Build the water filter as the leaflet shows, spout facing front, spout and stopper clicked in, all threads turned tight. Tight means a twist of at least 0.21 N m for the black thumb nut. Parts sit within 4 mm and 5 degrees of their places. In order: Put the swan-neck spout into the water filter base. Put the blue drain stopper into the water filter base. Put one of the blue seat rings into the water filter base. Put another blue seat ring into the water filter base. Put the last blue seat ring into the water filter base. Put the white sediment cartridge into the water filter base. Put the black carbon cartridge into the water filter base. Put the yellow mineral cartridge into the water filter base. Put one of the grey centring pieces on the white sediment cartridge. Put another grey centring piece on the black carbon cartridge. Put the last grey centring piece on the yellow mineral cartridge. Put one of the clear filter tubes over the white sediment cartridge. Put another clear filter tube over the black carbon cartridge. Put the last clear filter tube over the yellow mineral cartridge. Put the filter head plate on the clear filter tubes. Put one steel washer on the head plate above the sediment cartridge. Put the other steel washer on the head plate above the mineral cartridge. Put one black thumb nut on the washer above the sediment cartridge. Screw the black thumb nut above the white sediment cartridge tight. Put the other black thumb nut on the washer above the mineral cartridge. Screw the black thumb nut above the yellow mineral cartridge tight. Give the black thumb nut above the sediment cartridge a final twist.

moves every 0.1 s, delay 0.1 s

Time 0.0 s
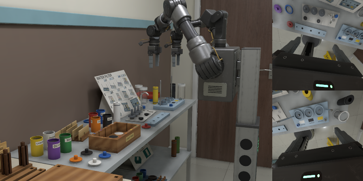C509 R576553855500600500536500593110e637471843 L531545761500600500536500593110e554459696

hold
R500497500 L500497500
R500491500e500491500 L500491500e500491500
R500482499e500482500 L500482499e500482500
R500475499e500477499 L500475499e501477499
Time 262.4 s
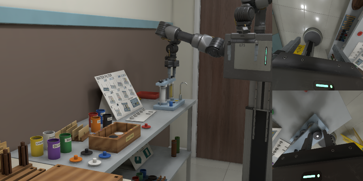C509 R570577877500600500579500561036e551488823 L632526652500600500410500544110e695443642

hold
R500500500
R500500500500503500500
R500500500500523500500e503494501
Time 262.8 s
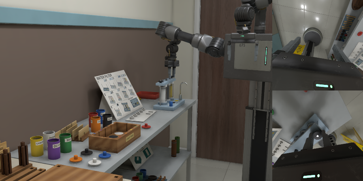C509 R570577877500600500580500560028e551488823 L632526652500600500410500544110e695443642

R500500500500544500500
R500500500500554500500
R500500500500555500500
R500500500500556500500
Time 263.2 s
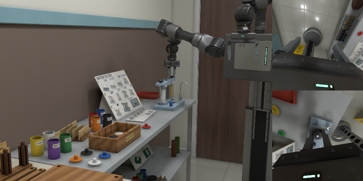C509 R570577877500600500600500502028e552485823 L632526652500600500410500544110e695443642

R500500500500556500500
R500500500500556500500e506489502
R500500500500556500500
R500500500500555500500
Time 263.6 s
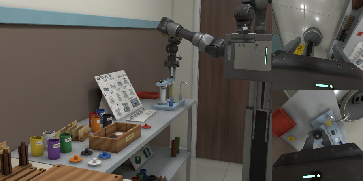C509 R570577877500600500569500428028e553481823 L632526651500600500410500544110e695443642

R500500500500556500500
R500500500500556500500
R500500500500555500500e501498501
R501500500500555500500
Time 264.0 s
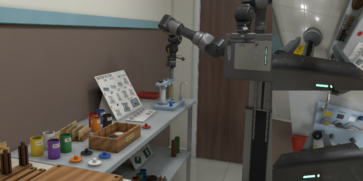C509 R570577877500600500494500400028e556478824 L632526652500600500410500544110e695443642

R501500500500556500500e502498501
R500500500500556500500e499502500
R500500500500556500500
R500500500500555500500e499501500
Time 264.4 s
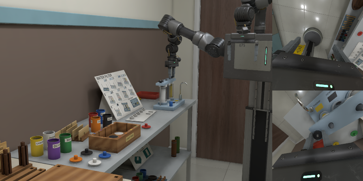C509 R570577877500600500423500437028e556478824 L632526652500600500410500544110e695443642

R500500500500556500500e499502499
R500500500500556500500
R500500500500556500500e499501500
R500500500500556500500
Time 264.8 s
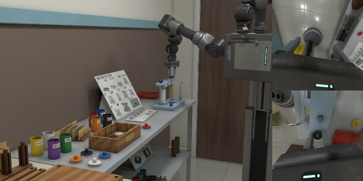C509 R570577877500600500401500514028e556477824 L632526652500600500410500544110e695443642

R500500500500556500500e501498500
R500500500500556500500e499502499
R500500500500556500500
R500500500500556500500e500500500
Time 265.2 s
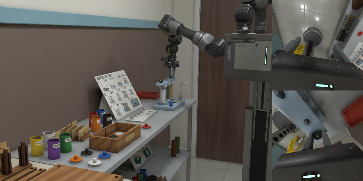C509 R570577877500600500443500582028e556478824 L632526652500600500410500544110e695443642

R500500500500556500500e498502499
R500500500500555500500
R500500500500551500510
R500500500500533500508
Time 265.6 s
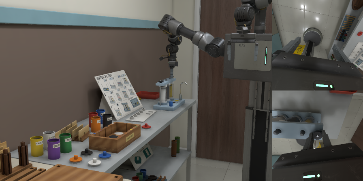C509 R570577877500600500521500598028e556477825 L631526651500600500410500544110e695443642

R500500500500512500500
hold
hold
R500500500500500500500
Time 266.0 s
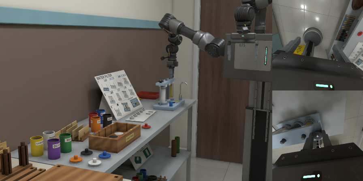C509 R570577877500600500540500592031e557476825 L632526652500600500410500544110e695443642

R500500500500496500500
R500500500500477500500
R500500500500457500500
R501500500500447500500
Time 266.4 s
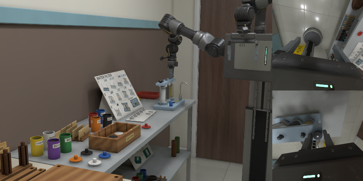C509 R570577877500600500518500598036e557477825 L632526652500600500410500544110e695443642

R501500500500444500500
R500500500500444500500
R500500499500444500500
R501500499500444500500
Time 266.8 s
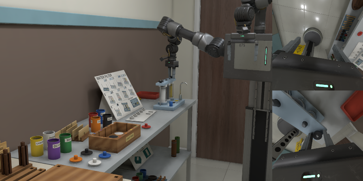C509 R570577877500600500440500580036e554481824 L632526652500600500410500544110e695443642

R500500500500445500500
R500500500500444500500
R500500500500444500500
R500500500500445500500
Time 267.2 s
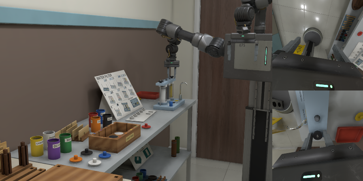C509 R570578877500600500401501510036e552485823 L632526652500600500410500544110e695443642

R500500500500445500500e500500500
R501499500500445500500
R501499500500444500500
R501500500500444500500e501499501
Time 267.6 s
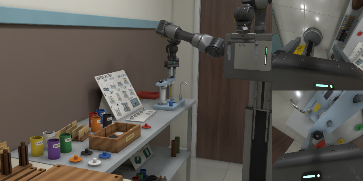C509 R570577877501600500424501434036e551486823 L632526652500600500410500544110e695443642

R499500500500444500500e503495502
R499500500500444500500
R501500500500444500500e499503500
R501500500499445500500e502498502
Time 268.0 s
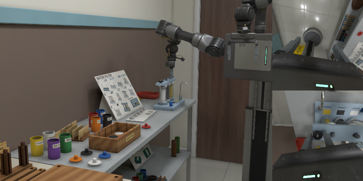C509 R570578877500600501497501400036e551486822 L632526652500600500410500544110e695443642

R500499500499444500500
R500499500500444500500e500501500
R501500500500444500500e501497500
R500500499500444500500
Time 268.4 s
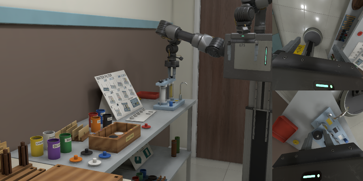C509 R570577877500600500572500430036e551486823 L632526652500600500410500544110e695443642

R500500500500445500500e500500500
R500500500500444500500e502497501
R500500500500444500500
R501499500500445500500
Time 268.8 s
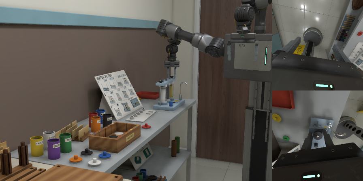C509 R570578877500600500600500505036e552485823 L631526652500600500410500544110e695443642

R501500500500448500500
R500500500500467500500
R500500500500488500500
hold
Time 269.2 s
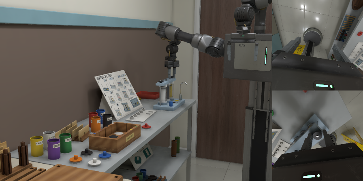C509 R570578877500600500579500561036e551488823 L631526652500600500410500544110e695443642

hold
R500499499500500500464
hold
R500500500
hold
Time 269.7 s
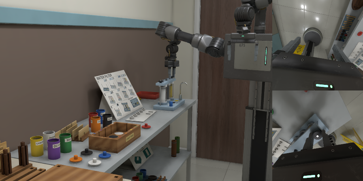C509 R570577877500600500579500561028e550488823 L632526652500600500410500544110e695443642

R500500500500504500500
R500500500500523500500e503494501
R500500500500544500500
R500500500500554500500
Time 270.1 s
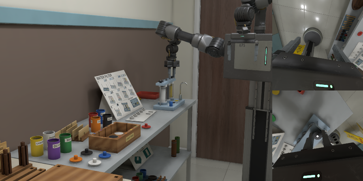C509 R570577877500600500591500542027e551487823 L632527652500600500410500544110e695443642

R500500500500556500500
R500500500500555500500
R500500500500556500500
R500500500500556500500e506489502
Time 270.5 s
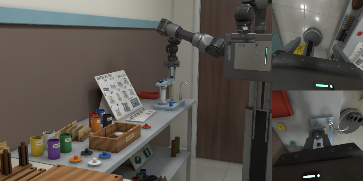C509 R570577877500600500592500462027e552484823 L632526651500600500410500544110e695443642

R500500500500555500500
R500500500500556500500
R500500500500556500500
R500500500500556500500
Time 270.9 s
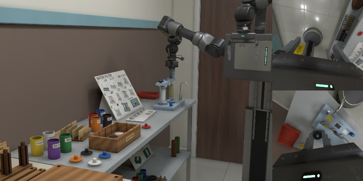C509 R570577877500600500534500406027e555480824 L632526652500600500410500544110e695443642

R500500500500555500500e501497500
R500500500500556500500
R501500500500556500500e501498500
R501500500500556500500e498503499
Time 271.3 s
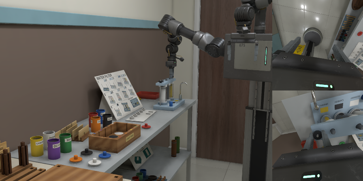C509 R570578877500600500455500411027e556478824 L632526652500600500410500544110e695443642

R501500500500556500500
R500500500500555500500e499500500
R500500500500556500500e498501499
R500500500500556500500
